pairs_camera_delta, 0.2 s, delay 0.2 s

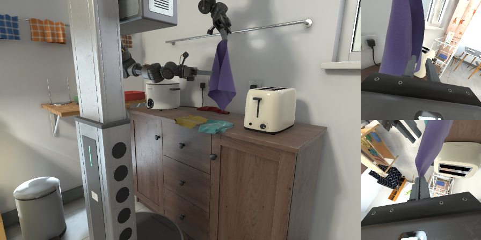R 221 -401 1063, 5 89 -46, 64 33 70, 2. L 146 -232 1057, 97 11 -21, -23 22 -95, 26. Base. Camera 1080, -1 -97 -23

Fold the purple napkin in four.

R: position x=+0 y=+0 z=+0 grip=-2 | L: position x=+39 y=+1 z=-10 | base forward=+0 left=+0 turn_left=+0.0
